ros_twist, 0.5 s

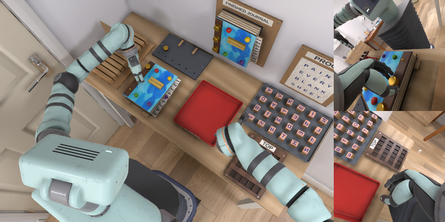R 391 -157 168, 28 65 -71, -28 -65 -70, 19, tips 12 24 104, 20 55 105, 5 56 105. L 486 280 61, 0 0 -100, 53 85 0, 28, tips 13 -19 104, 20 -60 105, 5 -59 105. Base. Camera 163 -223 1029, 24 29 -92, 54 -83 -12

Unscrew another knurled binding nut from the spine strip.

right_twist: {linear: {x: 0.000, y: 0.000, z: 0.000}, angular: {x: 0.00, y: 0.00, z: 0.00}}
right_gripper: {position: 0.020}
right_thumb: {thumb_x: 0.000, thumb_y: 0.000, thumb_z: 0.000}
right_index: {index_x: 0.000, index_y: 0.000, index_z: 0.000}
right_middle: {middle_x: 0.000, middle_y: 0.000, middle_z: 0.000}
left_twist: {linear: {x: 0.000, y: 0.000, z: -0.001}, angular: {x: 0.00, y: 0.00, z: 0.00}}
left_gripper: {position: 0.015}
left_thumb: {thumb_x: 0.000, thumb_y: -0.008, thumb_z: 0.001}
left_index: {index_x: 0.000, index_y: 0.012, index_z: 0.002}
left_middle: {middle_x: 0.002, middle_y: 0.005, middle_z: 0.001}
cmd_vel: {linear: {x: 0.000, y: 0.000}, angular: {z: 0.000}}
